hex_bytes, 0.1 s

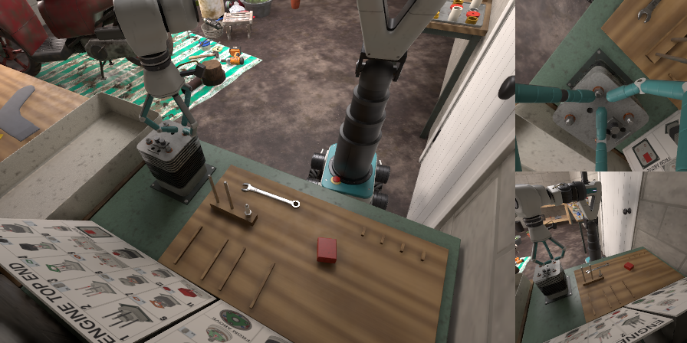R -225 500 530, 0 100 0, -27 0 -96, 17, tips 0 -15 167, 13 7 167, -13 8 167. Base. Camera 662, -6 78 62, 100 7 0

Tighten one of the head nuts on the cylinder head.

7CE8A27F77FF806742E68800800800800800800800800800800800800
